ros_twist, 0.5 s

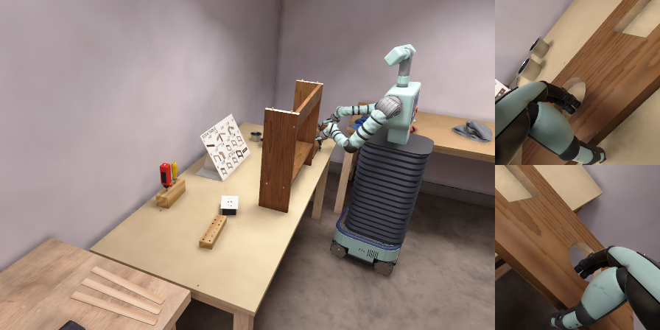R 545 -323 739, 0 0 -100, 99 15 0, 62, tips 13 2 104, 18 77 106, 4 77 105. L 492 43 739, 1 0 -100, -99 -14 -1, 62, tips 13 -2 104, 18 -77 105, 4 -76 105. Base. Camera -206 2222 1787, 44 -77 -47, -86 -51 4

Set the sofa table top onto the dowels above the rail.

right_twist: {linear: {x: 0.000, y: 0.001, z: -0.011}, angular: {x: 0.00, y: 0.00, z: 0.00}}
right_gripper: {position: 0.060}
right_thumb: {thumb_x: 0.000, thumb_y: 0.004, thumb_z: 0.000}
right_index: {index_x: 0.000, index_y: -0.004, index_z: 0.000}
right_middle: {middle_x: 0.000, middle_y: -0.005, middle_z: 0.000}
left_twist: {linear: {x: 0.000, y: 0.001, z: -0.011}, angular: {x: 0.00, y: 0.00, z: 0.00}}
left_gripper: {position: 0.060}
left_thumb: {thumb_x: 0.000, thumb_y: -0.005, thumb_z: 0.000}
left_index: {index_x: 0.000, index_y: 0.006, index_z: 0.000}
left_middle: {middle_x: 0.000, middle_y: 0.005, middle_z: 0.000}
cmd_vel: {linear: {x: 0.000, y: 0.000}, angular: {z: 0.000}}
